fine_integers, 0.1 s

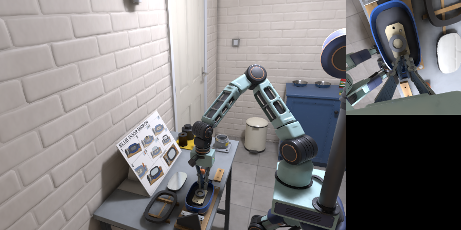R 394 144 870, -1 0 -100, 100 2 -1, 8. Base. Camera 107 967 1601, 42 -82 -40, -90 -43 -6
39357,14445,86990,-21969,-22357,4,798,0,0,0

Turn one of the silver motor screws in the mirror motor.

38964,14541,86993,-26563,-16646,7,736,1,0,1
